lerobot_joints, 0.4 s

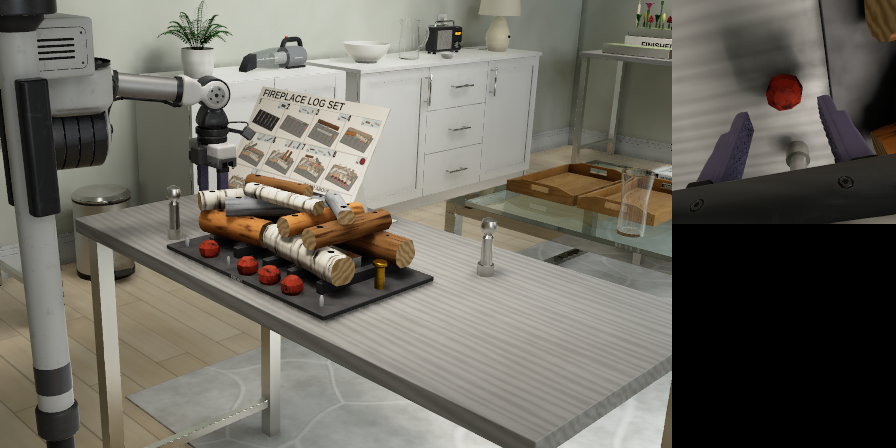R joints -80 96 97 99 86 83 -18, 683 273 76, -1 1 -100, 1 -100 -1, 57. Torso joints 592. Base. Camera -304 -1169 565, 65 70 -30, 73 -68 2
{"j1.pos": -80.5, "j2.pos": 95.8, "j3.pos": 96.8, "j4.pos": 99.0, "j5.pos": 85.5, "j6.pos": 82.9, "j7.pos": -18.2, "grip.pos": 52, "t1.pos": 591.7, "forward.pos": 0.0, "left.pos": 0.0, "turn_left.pos": 0.0}

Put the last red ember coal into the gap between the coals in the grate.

{"j1.pos": -80.8, "j2.pos": 94.5, "j3.pos": 98.2, "j4.pos": 99.4, "j5.pos": 87.1, "j6.pos": 81.3, "j7.pos": -18.4, "grip.pos": 52, "t1.pos": 591.6, "forward.pos": 0.0, "left.pos": 0.0, "turn_left.pos": 0.0}
